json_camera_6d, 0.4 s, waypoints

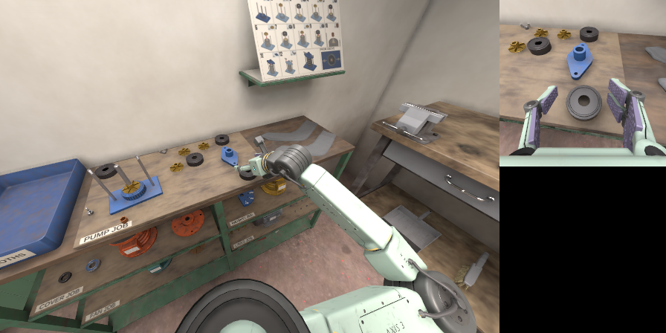R -6 -11 625, -45 -1 89, 83 -37 42, 84. Base. Camera 487, 0 -74 -67
{"arm": {"position": [-0.006, -0.011, 0.625], "rotation": [-0.329, -0.928, -0.175, 0.829, -0.373, 0.416], "gripper": 0.084}, "base": [0.000, 0.000, 0.000]}

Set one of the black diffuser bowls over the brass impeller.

{"arm": {"position": [-0.005, 0.012, 0.651], "rotation": [-0.326, -0.927, -0.182, 0.832, -0.373, 0.409], "gripper": 0.084}, "base": [0.000, 0.000, 0.000]}
